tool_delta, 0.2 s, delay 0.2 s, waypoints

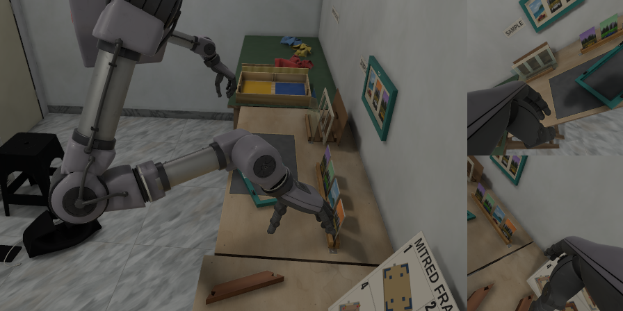R 141 577 645, 0 100 0, 97 0 24, 96, tips 15 -12 123, 26 105 124, 5 106 125, -16 106 122, -40 102 103. L -37 643 1526, -11 99 -5, -97 -12 -19, 22, tips 15 -29 125, 22 -65 125, 5 -65 126, -12 -66 122, -32 -66 110. Base. Camera 849, 0 53 85, 100 0 0

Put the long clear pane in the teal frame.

R500500500500500500500 L442510501498500500499t500500500i500501500m500500500r500500500l500500500 B500500500
